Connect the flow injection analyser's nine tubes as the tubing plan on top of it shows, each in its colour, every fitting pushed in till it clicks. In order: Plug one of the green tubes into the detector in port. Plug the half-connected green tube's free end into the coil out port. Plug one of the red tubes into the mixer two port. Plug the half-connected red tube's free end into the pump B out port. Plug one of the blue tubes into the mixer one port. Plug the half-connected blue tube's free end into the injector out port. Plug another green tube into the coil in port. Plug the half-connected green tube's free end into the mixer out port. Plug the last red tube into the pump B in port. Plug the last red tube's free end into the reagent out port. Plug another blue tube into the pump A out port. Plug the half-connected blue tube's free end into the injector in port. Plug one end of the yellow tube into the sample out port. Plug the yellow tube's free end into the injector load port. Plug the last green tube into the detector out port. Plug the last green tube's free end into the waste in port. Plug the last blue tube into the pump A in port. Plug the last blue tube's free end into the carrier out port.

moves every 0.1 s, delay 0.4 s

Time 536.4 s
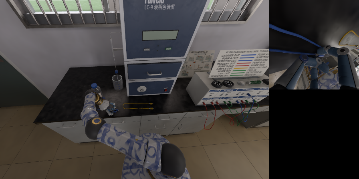C547 R454688358551586492584448486026t500528601i515509632m485509633e459614294 E495547

Rt500500499i490494499m510494498
Rt500500498i486492488m514492488
Ri486492488m513491488
Ri486494487m514493487
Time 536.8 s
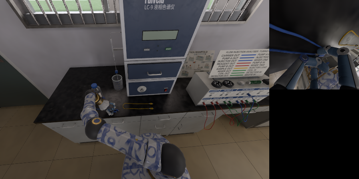C547 R454688358551586492584448486026t500528602i515509632m485509633e459614294 E495547

Rt500500501i484498487m515496487
Ri483501487m516499487
Rt500500502
hold
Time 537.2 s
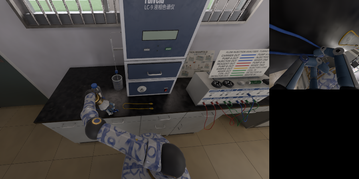C547 R454688358551586492584448486015t500528601i509502630m491503630e459614294 E495547

hold
R500488500
R499475501500499500500
R499465501500496501500
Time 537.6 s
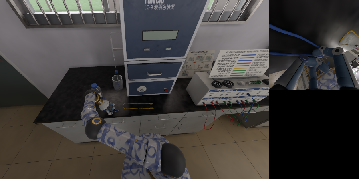C547 R454688358551586492584448486014t500528602i508499628m492500628e459614294 E495547

R498460502499492501500
R496452503499486501500e500474486
R495446504500480501500e500471481
R495442505500477501500e503466480
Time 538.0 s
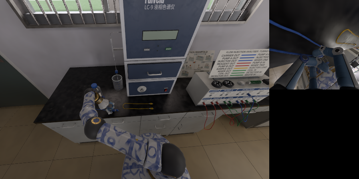C547 R454683358551586492585448487013t500528603i508500628m492500628e459611293 E495547

R495440505500476501500e506464482
R495440506500476501500e508465484
R495441505500476500500e510468485
R496445505501477499500e510472485
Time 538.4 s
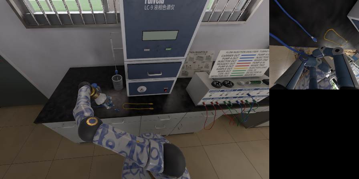C547 R453664359550587502587450504013t500528603i508500628m492500628e459599287 E495547

R498448505502476498500
R499450505503476497500
R499451505504477496500
R499451505504477496500
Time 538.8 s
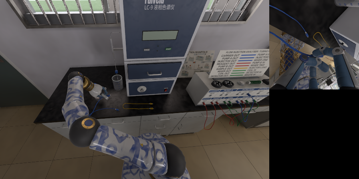C547 R450638362544588519581452534013t500528603i508500628m492500628e463584280 E495547

R499451505504477497500
R499450505504477497500
R500451506504477497500
R500454506504478497500e519479492
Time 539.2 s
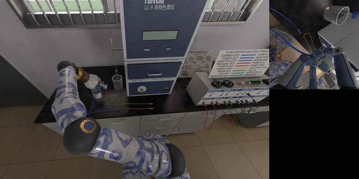C547 R449616365537585537563448558013t500528603i508500628m492500628e468572273 E495547

R501458506504480497500
R501463506505483498500
R502467506505485499500
R502469507505486499500
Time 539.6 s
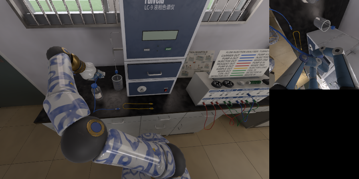C547 R449595368525581552537442572013t500528603i508500628m492500628e477560269 E495547

R503470508505486499500
R503470508505486500500
R504470507505486500500
R504469507505487500500
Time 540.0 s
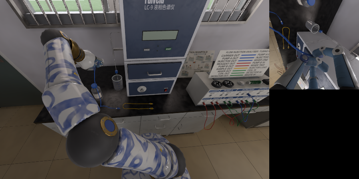C547 R449578371512577563515436576013t500528603i508500628m492500628e485553267 E495547

R504469506505488500500
R506470505505489500500
R507471504505490501500
R508471502505491501500
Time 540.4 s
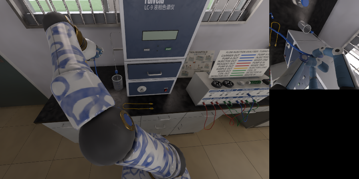C547 R450565374499572569499431572013t500528603i508500628m492500628e493547267 E495547

R508472500505492501500e515493499
R508474499504494501500
R507478500504495501500
R505487500
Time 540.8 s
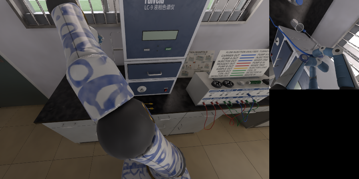C547 R451554376488568572489427567013t500528603i508500628m492500628e501542268 E495547

R502496500
hold
hold
hold
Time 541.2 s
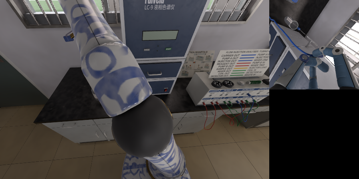C547 R455542376479563575483422561013t500528603i508500628m492500628e508539269 E495547

hold
hold
hold
hold
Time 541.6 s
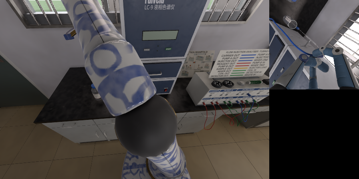C547 R455540376478562576483421559013t500528603i508500628m492500628e508539268 E495547

hold
hold
hold
hold
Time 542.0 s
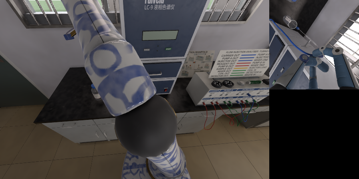C547 R455540376478562576483421559013t500528603i508500628m492500628e508539268 E495547

hold
hold
hold
hold
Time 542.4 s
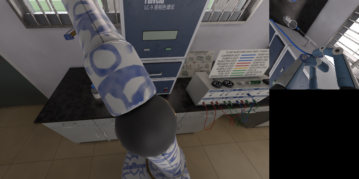C547 R455540376478562576483421559013t500528603i508500628m492500628e508539268 E495547

hold
hold
hold
hold
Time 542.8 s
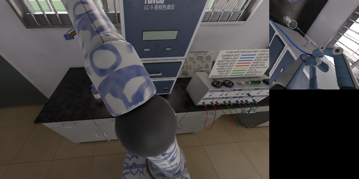C547 R455540376478562576483421559013t500528603i508500628m492500628e508539268 E495547

hold
hold
hold
hold
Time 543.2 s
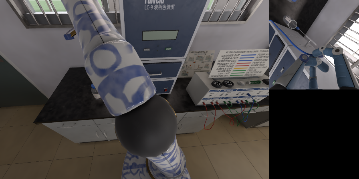C547 R455540376478562576483421559013t500528603i508500628m492500628e508539268 E495547

hold
hold
hold
hold
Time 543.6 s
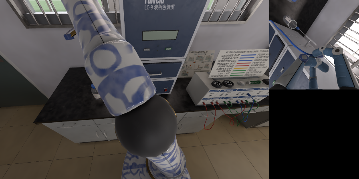C547 R455540376478562576483421559013t500528603i508500628m492500628e508539268 E495547

hold
hold
hold
hold
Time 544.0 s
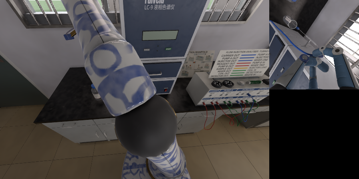C547 R455540376478562576483421559013t500528603i508500628m492500628e508539268 E495547

hold
hold
hold
hold
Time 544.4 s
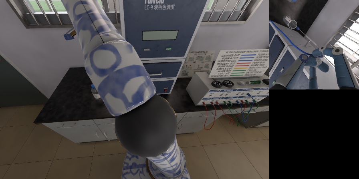C547 R455540376478562576483421559013t500528603i508500628m492500628e508539268 E495547

hold
hold
hold
hold
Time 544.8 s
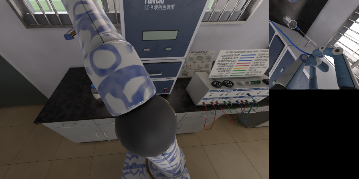C547 R455540376478562576483421559013t500528603i508500628m492500628e508539268 E495547

hold
hold
hold
hold
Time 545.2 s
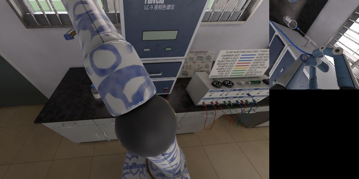C547 R455540376478562576483421559013t500528603i508500628m492500628e508539268 E495547

B499500500
B493500498
B485500496
B484500496
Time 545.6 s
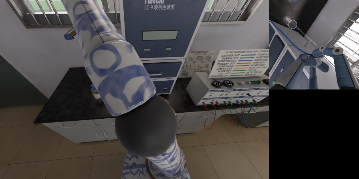C547 R455540376478562576483421559013t500528603i508500628m492500628e508539268 E495547

B492499498
B498493500
B499483500
B497473500
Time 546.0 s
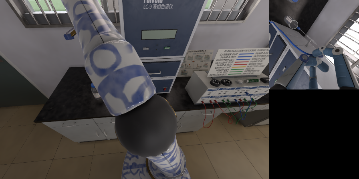C547 R455540376478562576483421559013t500528603i508500628m492500628e508539270 E495547

B496463500
B496456499
B496451499
B495447500
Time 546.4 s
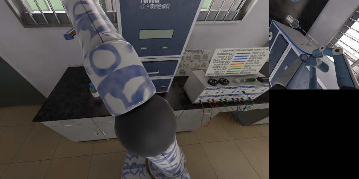C547 R455540376478562576483421559013t500528603i508500628m492500628e507539268 E495547

B495448500
B495449499
B495454499
B496460500
